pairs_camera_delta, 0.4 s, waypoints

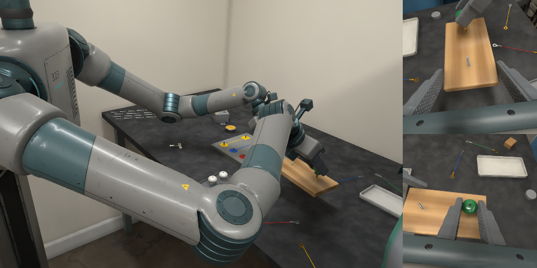R 331 95 909, 60 52 61, 47 39 -79, 28. L 275 87 1016, 37 88 -31, -86 20 -46, 99. Base. Camera 617, 3 -90 -43

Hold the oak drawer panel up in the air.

R: position x=-1 y=+12 z=+6 grip=-28 | L: position x=+0 y=+0 z=+0 rotation rx=-0.3 ry=+0.1 rz=-0.1 grip=-10 | base forward=+0 left=+0 turn_left=+0.0
